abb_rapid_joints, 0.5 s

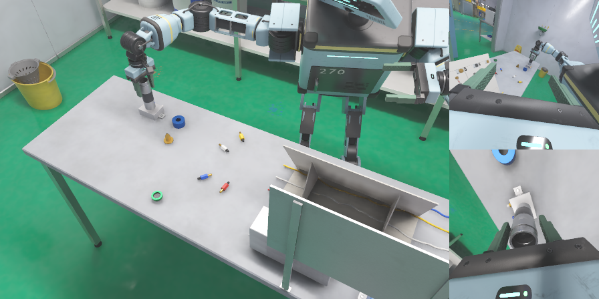R joints 105 109 -75 74 -86 93 -97, 234 -771 130, 1 0 -100, 89 -45 1, 60. L joints 83 32 -19 119 -68 65 -11, 430 70 381, -1 -100 -7, -99 0 14, 110. Torso joints 382. Camera 1354 -200 1073, -66 -16 -74, -17 98 -6
T_ROB_R: MoveAbsJ [104.8,108.6,-74.7,74.1,-85.8,92.8,-96.8], vmax, fine, tool0;
T_ROB_R: g_MoveTo 59.8;
T_ROB_L: MoveAbsJ [82.8,31.6,-18.7,118.5,-68.5,64.6,-10.5], vmax, fine, tool0;
T_ROB_L: g_MoveTo 110.0;
Set_torso [382.0];

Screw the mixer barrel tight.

T_ROB_R: MoveAbsJ [104.2,108.6,-74.4,73.9,-85.5,92.7,-105.8], vmax, fine, tool0;
T_ROB_R: g_MoveTo 32.8;
